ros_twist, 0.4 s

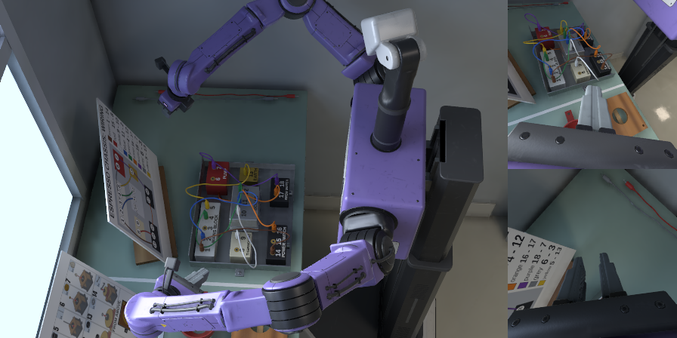R 619 -206 206, 36 -21 -91, -52 -86 -1, 23. L 427 292 238, -35 -74 -57, -91 42 0, 0. Base. Camera 164 906 1624, 11 -55 -83, -99 -15 -3

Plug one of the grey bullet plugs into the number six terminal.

right_twist: {linear: {x: 0.159, y: -0.170, z: -0.113}, angular: {x: -0.01, y: -0.03, z: 0.55}}
right_gripper: {position: 0.023}
left_twist: {linear: {x: 0.000, y: 0.000, z: 0.000}, angular: {x: 0.00, y: 0.00, z: 0.00}}
left_gripper: {position: 0.000}
cmd_vel: {linear: {x: 0.000, y: 0.000}, angular: {z: 0.000}}
